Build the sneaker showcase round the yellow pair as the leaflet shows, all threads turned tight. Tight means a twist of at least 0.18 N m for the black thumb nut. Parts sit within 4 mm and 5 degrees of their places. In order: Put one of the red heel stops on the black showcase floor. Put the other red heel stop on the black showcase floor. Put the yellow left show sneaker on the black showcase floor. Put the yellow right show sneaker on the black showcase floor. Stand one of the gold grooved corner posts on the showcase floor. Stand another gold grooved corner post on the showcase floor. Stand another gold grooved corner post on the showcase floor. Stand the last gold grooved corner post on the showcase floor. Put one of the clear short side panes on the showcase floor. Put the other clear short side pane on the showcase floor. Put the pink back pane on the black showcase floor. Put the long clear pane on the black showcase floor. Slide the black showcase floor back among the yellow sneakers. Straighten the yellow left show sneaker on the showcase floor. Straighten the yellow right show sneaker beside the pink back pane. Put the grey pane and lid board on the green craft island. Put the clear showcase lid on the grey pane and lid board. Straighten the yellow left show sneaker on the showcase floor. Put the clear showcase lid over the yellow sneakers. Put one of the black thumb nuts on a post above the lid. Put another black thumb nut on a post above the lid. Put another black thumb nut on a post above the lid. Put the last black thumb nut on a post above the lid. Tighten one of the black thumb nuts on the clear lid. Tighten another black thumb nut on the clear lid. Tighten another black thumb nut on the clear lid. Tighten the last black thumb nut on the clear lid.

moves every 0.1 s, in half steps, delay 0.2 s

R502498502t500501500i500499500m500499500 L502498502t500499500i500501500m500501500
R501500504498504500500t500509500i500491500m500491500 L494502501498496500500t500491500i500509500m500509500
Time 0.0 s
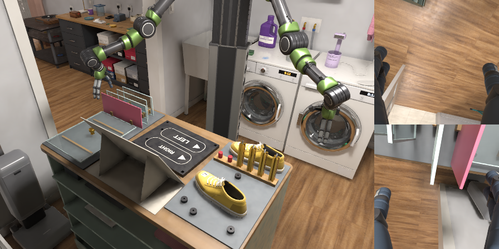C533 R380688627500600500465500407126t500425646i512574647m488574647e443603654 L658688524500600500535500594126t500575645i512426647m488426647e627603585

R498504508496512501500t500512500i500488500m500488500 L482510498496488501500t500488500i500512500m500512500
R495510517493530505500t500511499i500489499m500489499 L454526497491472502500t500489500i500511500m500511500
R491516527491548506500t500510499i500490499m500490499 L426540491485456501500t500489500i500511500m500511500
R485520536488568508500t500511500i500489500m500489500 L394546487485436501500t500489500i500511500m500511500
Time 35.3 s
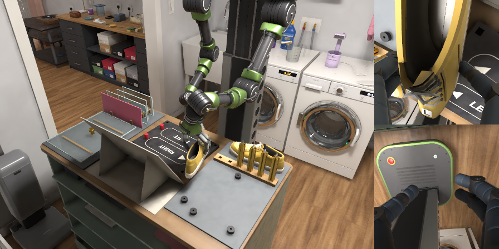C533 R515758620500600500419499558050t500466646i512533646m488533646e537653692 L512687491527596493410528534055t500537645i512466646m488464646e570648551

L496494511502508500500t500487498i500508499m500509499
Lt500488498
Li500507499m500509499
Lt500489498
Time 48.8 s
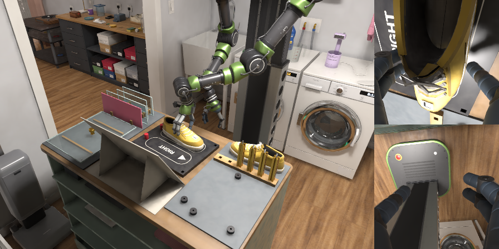C533 R539727602500600500419500559080t500451646i512548647m488548647e562623673 L497700545483595473562532572084t500551645i512451647m488450646e577618562

L502408500500500502500
L517446507498482508500
L542490516498460510500
Rt500499500 L584522521505440503500
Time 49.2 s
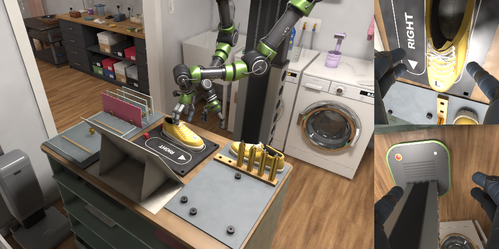C533 R539727602500600500419500559095t500444646i512556647m488556647e562623673 L497684545482595473562532571084t500551645i512451647m488450646e580620563

L616528521513430495500
L637536519520430490500
L641544520522434492500
L642552522519438496500
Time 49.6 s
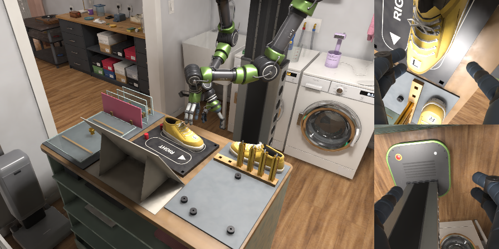C533 R539727602500600500419500559096t500443646i512556647m488556647e562623673 L511687548491596472533529590084t500551645i512451647m488450646e593626564

L640554524516440499500
L638556525512442500500
R502498498 L638556525512444502500
R506492491500496500500 L638558525510444502500
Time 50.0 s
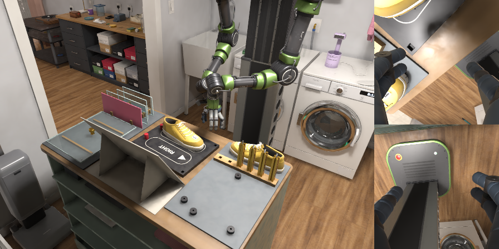C533 R539727602500600500419500559096t500443646i512556647m488556647e562623673 L537696552503598482496518598084t500551645i512451647m488450646e616632568

R509482477502490502500 L636560523509444504500
R517466454501478504500 L635564521509444506500
R524450429503468505500 L633566520509442508500
R533434405503458505500 L631570518509442508500
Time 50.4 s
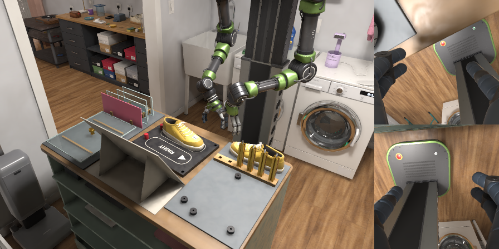C533 R540725600499600501417499556096t500443646i512556647m488556647e559623674 L561707557506599491462511592084t500551645i512451647m488450646e640633575

R540424390503450507500 L627572517507444507500
R544420382502446509500 L615568515505450507500
R545420378502444509500 L600560512505456507500
R545422376502444509500 L574544509503468505500
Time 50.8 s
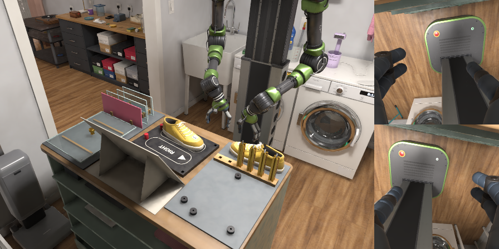C533 R545716586495600502407495536096t500443646i512556647m488556647e545627670 L581718559503600497435504576084t500551645i512451647m488450646e658627589

R547424375502444509500 L550530506502478502500
R548428373500444508500 L526516503
R550432371500442508500
R552436372498442508500
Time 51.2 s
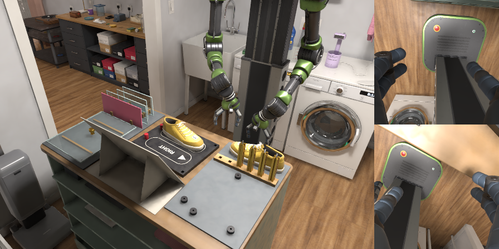C533 R554700561488599500401488498096t500443646i512556647m488556647e539632649 L597727561500600500419500559084t500551645i512451647m488450646e658623604

R558440373498440508500
R564444374496440507500
R571448378495440507500
R577454381494440509500
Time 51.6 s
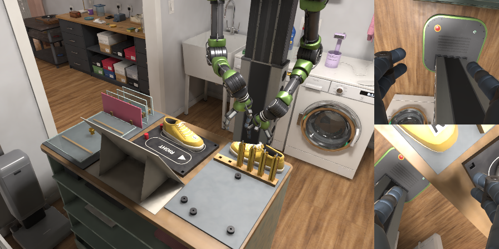C533 R563689538484598494409483462096t500443646i512556647m488556647e541633623 L597727561500600500419500559084t500551645i512451647m488450646e657622605

R580464385492442509500
R571488398492450509500
R555512419491462506500
R530532453493478505500
